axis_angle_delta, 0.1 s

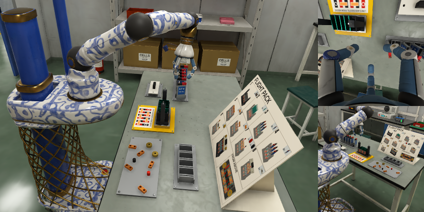R 502 105 168, -10 -18 -98, 47 86 -21, 66, tips 0 -41 147, 35 21 146, -36 20 146. Base. Camera 440 -977 658, -3 85 -53, 100 6 4

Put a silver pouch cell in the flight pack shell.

position: 1.0 2.3 -0.8; rotation: -0.06 0.01 1.00 23.6; gripper: 6.6; thumb: 0.0 -0.1 0.0; index: 0.1 0.0 0.0; middle: 0.0 0.0 0.0
base: 0.0 0.0 0.0
